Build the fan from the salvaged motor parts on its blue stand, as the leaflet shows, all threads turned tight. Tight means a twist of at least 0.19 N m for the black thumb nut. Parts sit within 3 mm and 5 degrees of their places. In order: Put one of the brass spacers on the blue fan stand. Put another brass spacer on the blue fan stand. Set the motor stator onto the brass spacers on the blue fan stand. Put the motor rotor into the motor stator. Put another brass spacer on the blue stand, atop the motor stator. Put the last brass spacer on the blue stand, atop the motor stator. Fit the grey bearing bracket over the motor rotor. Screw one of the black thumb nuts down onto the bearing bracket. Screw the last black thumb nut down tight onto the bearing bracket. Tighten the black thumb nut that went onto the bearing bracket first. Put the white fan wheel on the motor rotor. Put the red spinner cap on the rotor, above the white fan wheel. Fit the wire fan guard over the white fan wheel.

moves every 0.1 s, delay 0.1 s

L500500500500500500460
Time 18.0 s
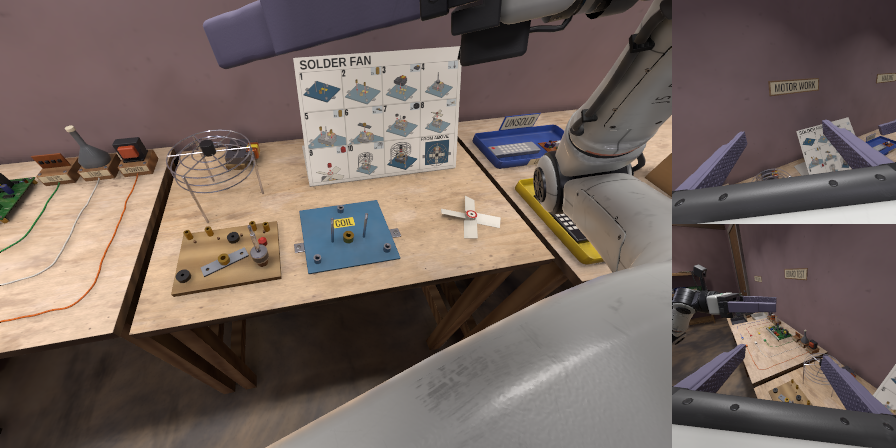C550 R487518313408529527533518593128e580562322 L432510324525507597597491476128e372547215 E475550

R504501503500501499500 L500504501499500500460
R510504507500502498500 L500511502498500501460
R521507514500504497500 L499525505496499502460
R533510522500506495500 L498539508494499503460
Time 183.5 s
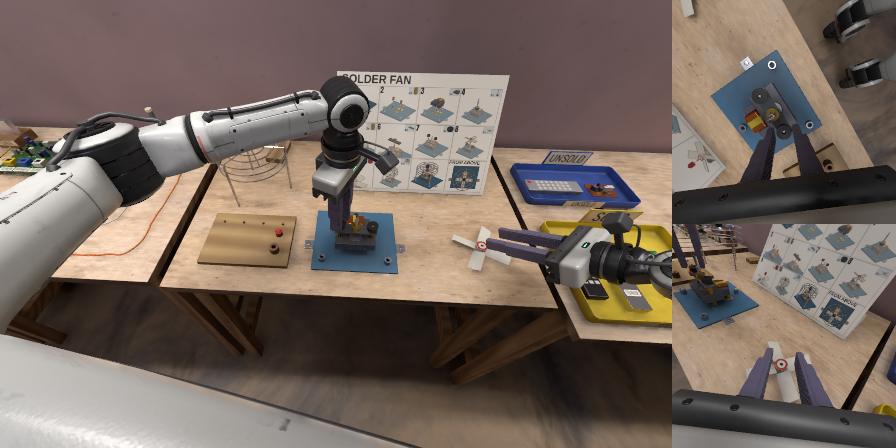C551 R588627342450557565579500561037e619582223 L502620345500600499455499411030e433555315 E513551

hold
L500500500501500500486
L500500500
hold
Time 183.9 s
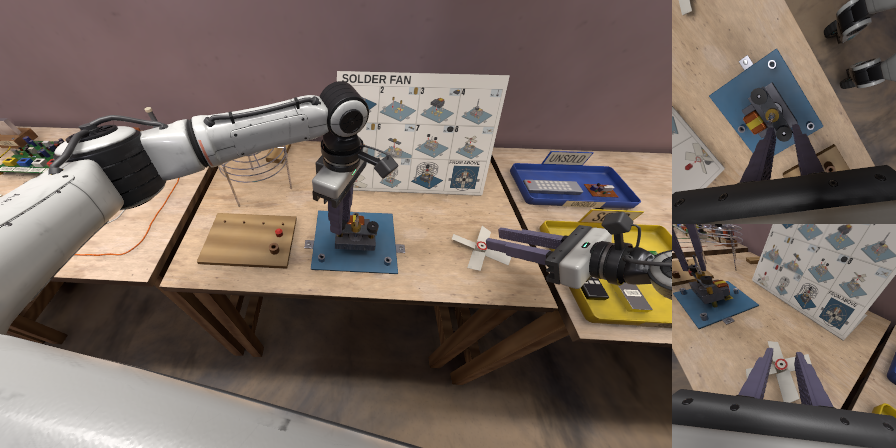C551 R588627342450557565579500561037e619582223 L502621345500600500454500411030e433555315 E513551

hold
hold
hold
L500500500499504500500
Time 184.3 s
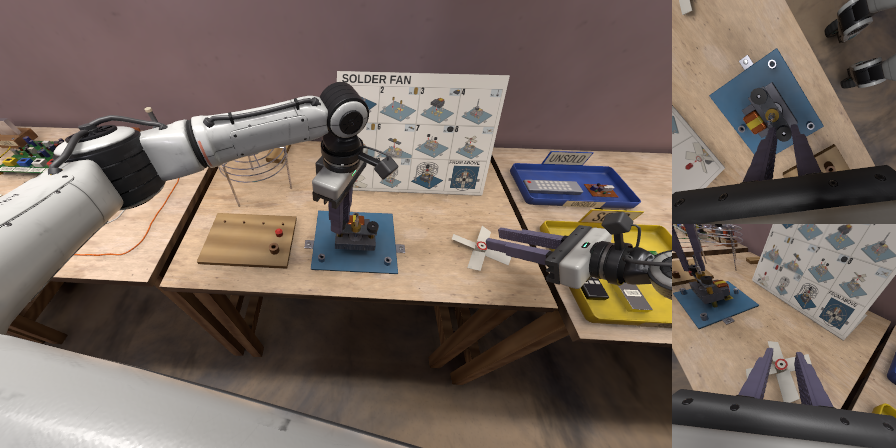C551 R588627342450557565579500561037e619582223 L502621345500600500454500411025e433555315 E513551

L500500500499523500500
L500500500500543500500
L500500500500552500500
L500500500500553500500e500492502
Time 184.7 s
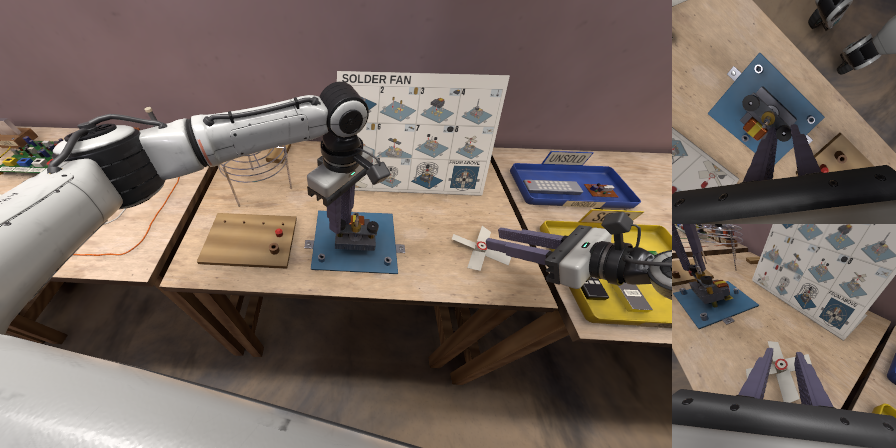C551 R588627342450557565579500561037e619582223 L502621345500600500428500431025e433555315 E513551

L500500500500553500500
L500500500500555501500
L500500498499555501500
L500500498499554500500
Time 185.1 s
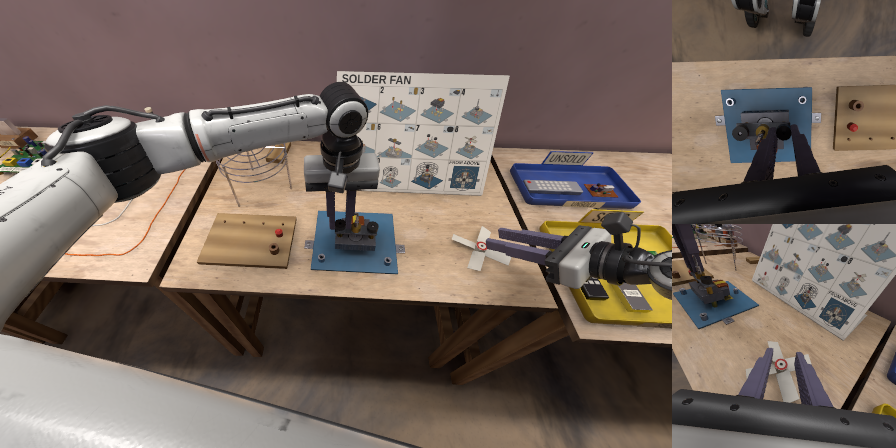C551 R588627342450557565579500561037e619582223 L502621346500600500401500514024e433552316 E513551

R500500500 L499500498499554500500e499495501
L499500498500554501500
L499500499500557501500
L499500499499555501500e501494501
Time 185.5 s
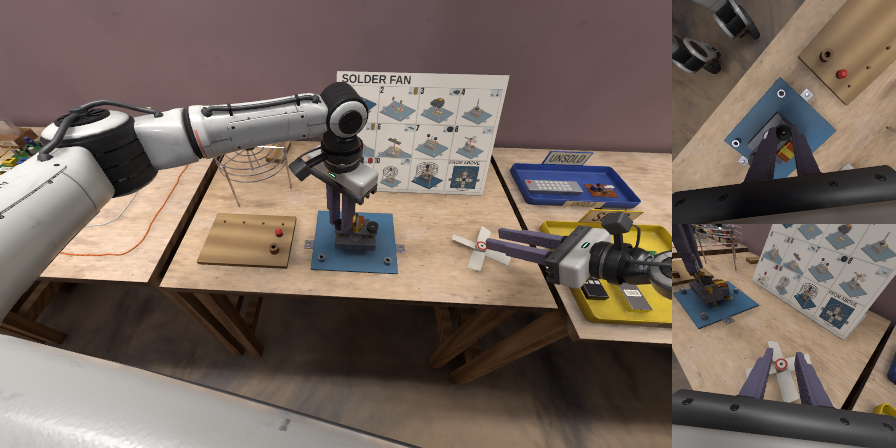C551 R588627342450557565579500561037e619582223 L502621345500600501433500574024e432551316 E513551

L499500499500554501500
L498500500500554501500
L498500500499554501500
L498500500500554501500
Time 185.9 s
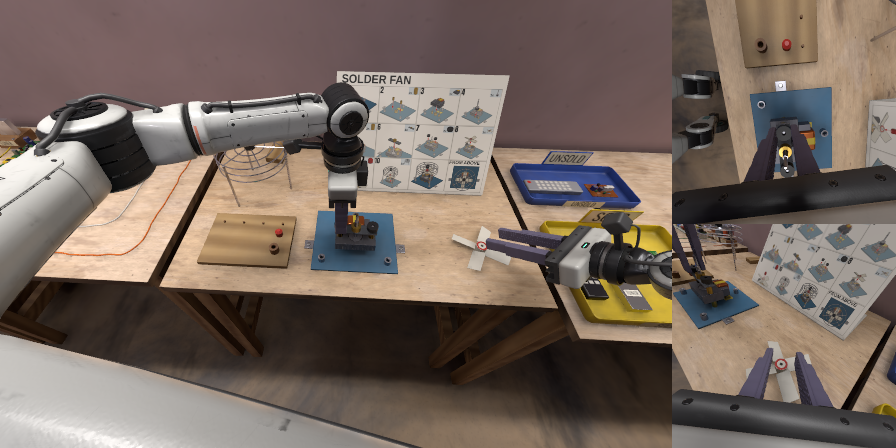C551 R588627342450557565579500561037e619582223 L502621345500600500519500598024e432549316 E513551

L498500501500554501500e500494501
L499500501500554501500
L499499501500553501500
L499499501500553501500
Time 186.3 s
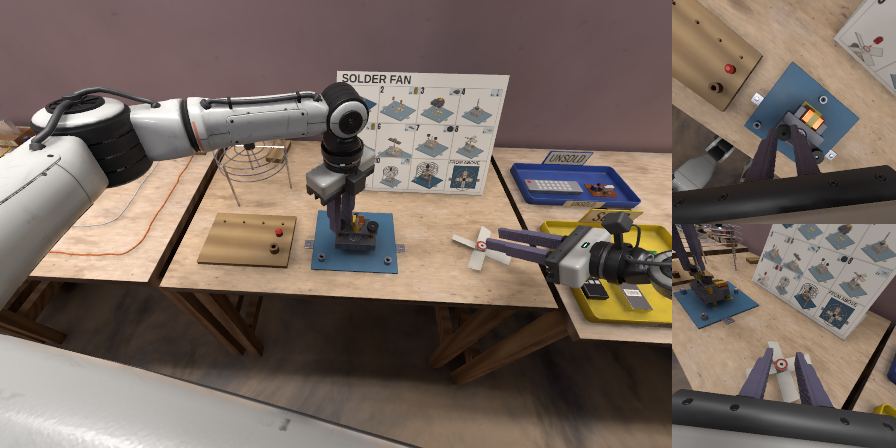C551 R588627342450557565579500561037e619582223 L502621345500600500585500553024e432547317 E513551

L499499501500555501500e502494501
L500500499499557500500
L500500499499554500500
L500499499499554500500
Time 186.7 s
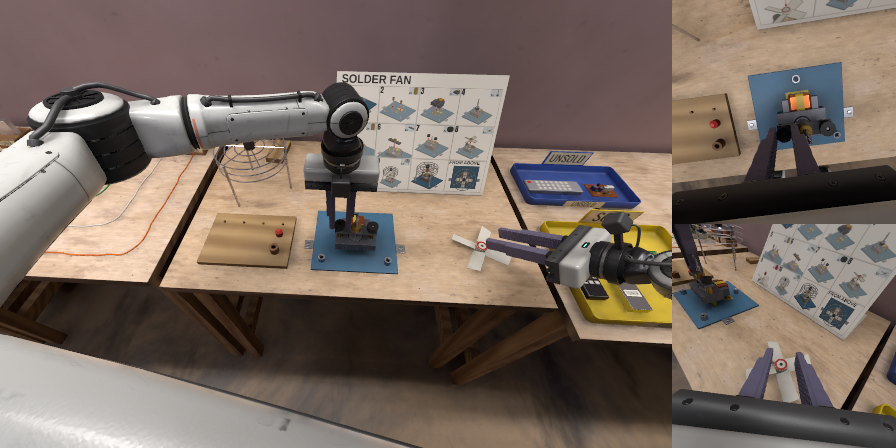C551 R588627342450557565579500561037e619582223 L502621346500600501597500476024e433546317 E513551

L499499499499554500500
L499499498499553501500e502495501
L499499498499537501500
L498499499
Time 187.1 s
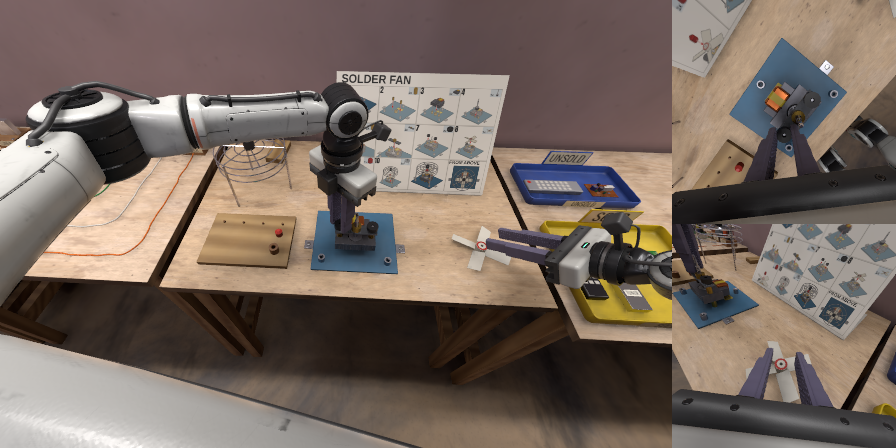C551 R588627342450557565579500561037e619582223 L502621345500600500555500416024e433545317 E513551

hold
hold
L498499499499500501510
L498499499499500501506
hold
